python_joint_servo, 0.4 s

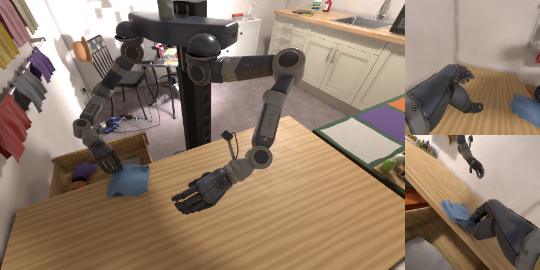R joints 42 46 -85 79 111 -49 -77, 468 28 815, 6 52 -85, 9 85 52, 0, tips 16 40 123, 20 55 125, 4 56 125, -12 51 122, -28 53 109. L joints 96 97 -125 89 24 42 102, 453 397 951, 35 -70 -62, -92 -13 -37, 69, tips 15 -5 125, 21 -89 125, 4 -89 126, -13 -90 122, -27 -88 110. Torso joints 530. Base. Camera 660 625 1449, -59 -44 -67, -58 82 -3
right.servo_j([0.732, 0.811, -1.490, 1.377, 1.944, -0.851, -1.338])
right.gripper.move(0.000)
right.move_thumb(0.016, 0.040, 0.123)
right.move_index(0.020, 0.055, 0.125)
right.move_middle(0.004, 0.056, 0.125)
right.move_ring(-0.012, 0.051, 0.122)
right.move_little(-0.028, 0.053, 0.109)
left.servo_j([1.677, 1.698, -2.173, 1.550, 0.424, 0.738, 1.781])
left.gripper.move(0.069)
left.move_thumb(0.015, -0.005, 0.125)
left.move_index(0.021, -0.089, 0.125)
left.move_middle(0.004, -0.089, 0.126)
left.move_ring(-0.013, -0.090, 0.122)
left.move_little(-0.027, -0.088, 0.110)
torso.move(0.530)
base.move(0.000, 0.000, 0.000)

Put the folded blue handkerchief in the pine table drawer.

right.servo_j([0.654, 0.997, -1.532, 1.468, 1.861, -0.783, -1.047])
right.move_thumb(0.017, 0.048, 0.120)
right.move_index(0.020, 0.049, 0.123)
right.move_middle(0.004, 0.054, 0.124)
left.gripper.move(0.070)
left.move_thumb(0.015, -0.004, 0.125)
left.move_little(-0.028, -0.091, 0.108)
